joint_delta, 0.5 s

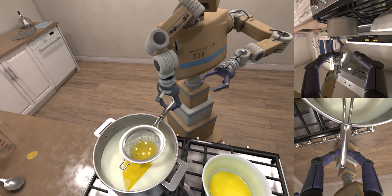R joints 143 -12 113 106 68 47 -32, 331 -422 1096, -2 4 -100, -87 -50 0, 14, tips 0 -14 145, 0 16 146. L joints 82 5 -86 103 -11 -18 -6, 349 -221 1130, 16 -98 -14, 99 16 -1, 56, tips 0 36 146, 0 -36 146. Torso joints 488. Camera 751 -677 1631, -68 26 -69, 47 87 -13

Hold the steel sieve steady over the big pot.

R512470550500498496653486t500529483i500457471 L490482494476509505486501t500500500i500500500
